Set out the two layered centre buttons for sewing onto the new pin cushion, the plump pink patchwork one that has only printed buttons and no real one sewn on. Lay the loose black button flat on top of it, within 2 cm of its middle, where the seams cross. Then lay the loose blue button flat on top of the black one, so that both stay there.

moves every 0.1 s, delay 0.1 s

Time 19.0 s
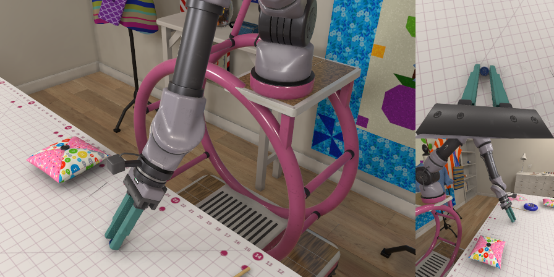C532 R454641387449582472452499588020e516503442

R487464524500505499500
R481468535500507500500
R478475541500509500500
R475482545500511500500
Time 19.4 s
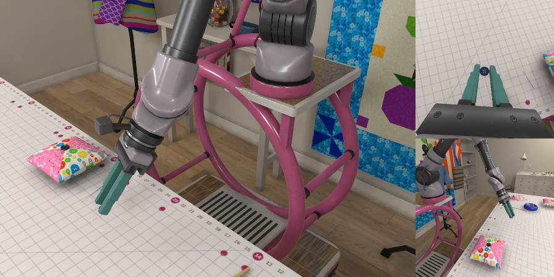C532 R447628400447582477460500592020e520494450

R474486547500512500500
R474490548500513500500
R474492549500513500500
R475493548500512500500
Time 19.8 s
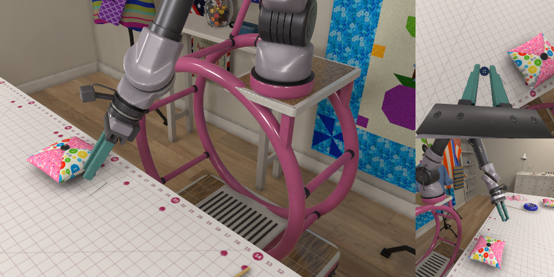C532 R436623420444582487478501597020e518490456

R474493549501512500500
R475494548500511500500
R475496546500509500500
R477498543500507500500
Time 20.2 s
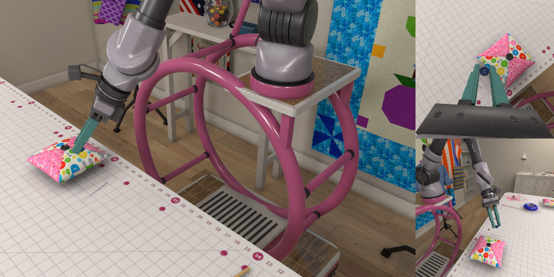C532 R425621440443582496493500600020e513488461

R482501535500505500500
R487505525500503501500
R492508516
R497506508500500500500
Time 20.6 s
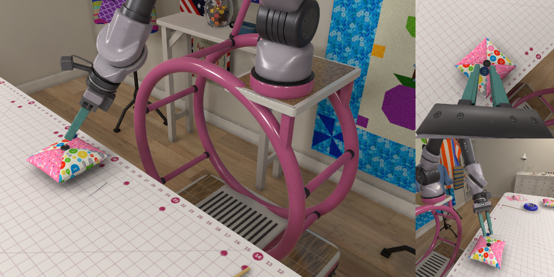C532 R419623451442581499498500600020e505489468

hold
hold
R494501500
R488504500
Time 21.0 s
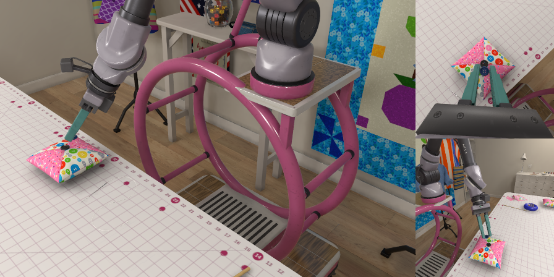C532 R418624451442582499498500600020e503489469

R487507500
R490508500
R494508501
R496506501
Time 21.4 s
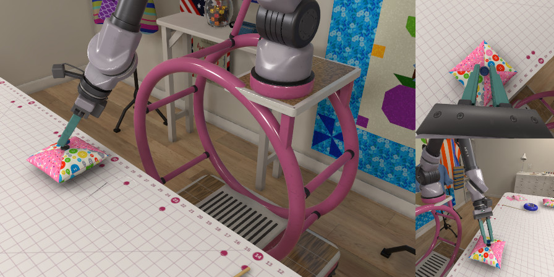C532 R414628451442582499498500600020e498493468

R498505501
R499504501500500500513
hold
hold
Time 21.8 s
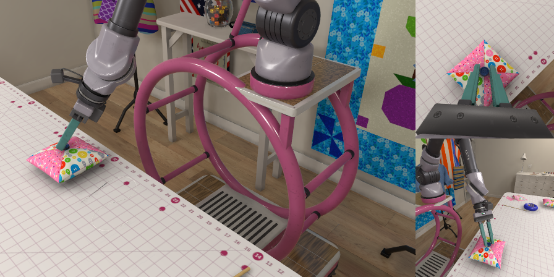C532 R413630451442582499498500600020e496494468

hold
hold
hold
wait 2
R501490501500500500504
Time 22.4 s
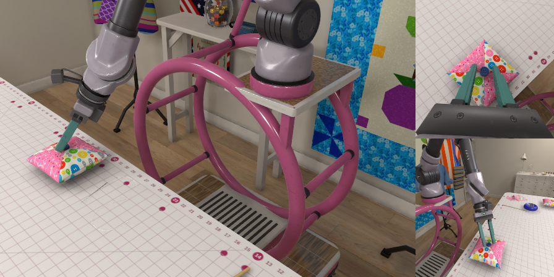C532 R413630451442582499498500600033e497494468

R502480501500500500524
R507471501
R513466502500500500519
R518466502
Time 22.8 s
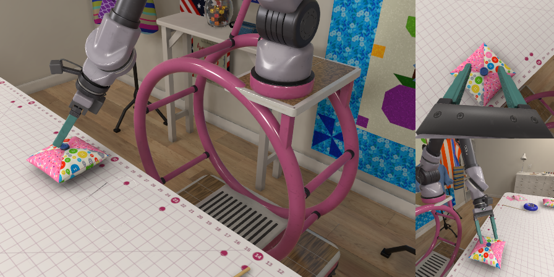C532 R415621451442582499498500600072e509488465

R521469501500500500504
R519475501e548499474
R516480502e536499484
R508488504
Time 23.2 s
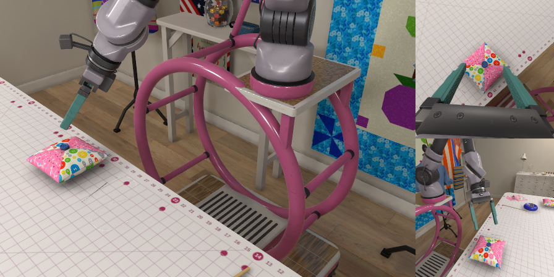C532 R423609451443582498498500600080e528486456

hold
hold
hold
hold
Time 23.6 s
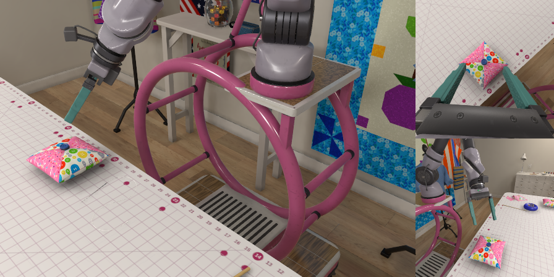C532 R425607451443582499498500600080e530487455

hold
hold
R500500502
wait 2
R500499501
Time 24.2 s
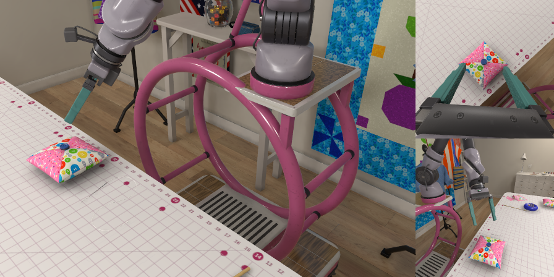C532 R424608451443582499498500600080e530487455

hold
hold
hold
hold
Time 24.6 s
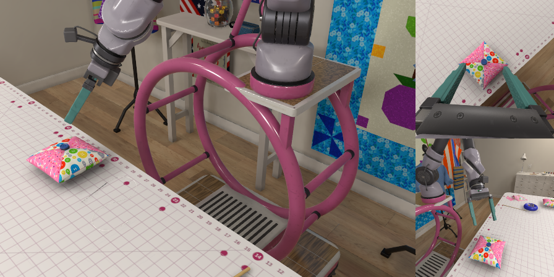C532 R424608451443582499498500600080e530487455

hold
hold
hold
hold
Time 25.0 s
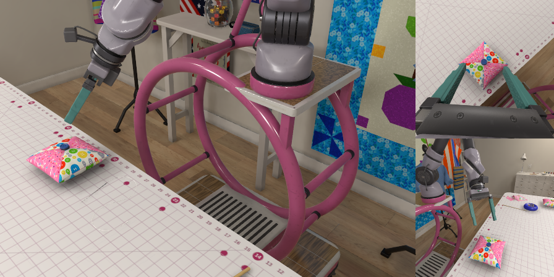C532 R424608451443582499498500600080e530487455

done
